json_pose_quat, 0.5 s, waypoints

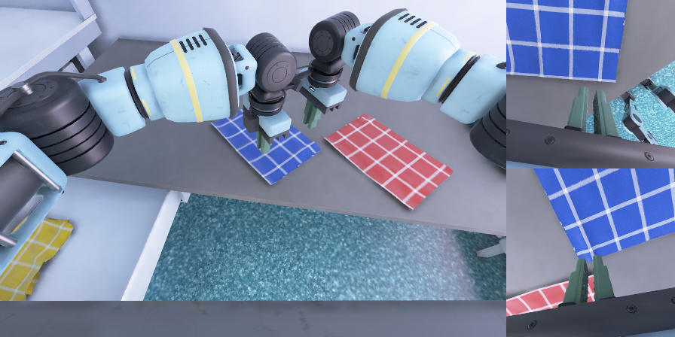R 640 -149 860, 0 1 -100, 87 50 1, 9. L 555 -25 859, 1 1 -100, -87 -49 -1, 10. Base. Head 0 54. Camera 199 0 1266, 58 0 -81, 0 -100 0
{"right": {"position": [0.640, -0.149, 0.860], "rotation": [0.000, -0.502, -0.865, -0.005], "gripper": 0.009}, "left": {"position": [0.555, -0.025, 0.859], "rotation": [0.007, -0.862, 0.507, -0.002], "gripper": 0.010}, "base": [0.000, 0.000, 0.000], "head": [-0.001, 0.951]}

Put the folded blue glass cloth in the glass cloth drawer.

{"right": {"position": [0.653, -0.149, 0.824], "rotation": [0.000, -0.440, -0.898, 0.000], "gripper": 0.007}, "left": {"position": [0.564, -0.036, 0.823], "rotation": [0.003, -0.893, 0.450, -0.003], "gripper": 0.007}}
